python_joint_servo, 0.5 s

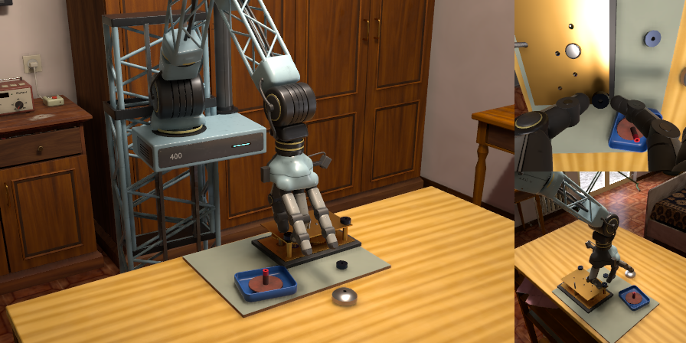R joints 7 30 10 105 -7 45 7, 702 5 89, 0 0 -100, 100 -2 0, 28, tips 0 -27 176, 30 125 157, 0 24 178, -30 125 157. Torso joints 469. Camera 1800 -636 699, -83 43 -35, 46 89 -1
arm.servo_j([0.129, 0.526, 0.173, 1.837, -0.116, 0.785, 0.120])
arm.gripper.move(0.028)
arm.move_thumb(0.000, -0.027, 0.176)
arm.move_index(0.030, 0.125, 0.157)
arm.move_middle(0.000, 0.024, 0.178)
arm.move_ring(-0.030, 0.125, 0.157)
torso.move(0.469)

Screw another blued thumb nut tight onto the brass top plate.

arm.servo_j([0.258, 0.548, 0.339, 1.834, -0.228, 0.798, -0.417])
arm.move_thumb(0.000, -0.027, 0.175)
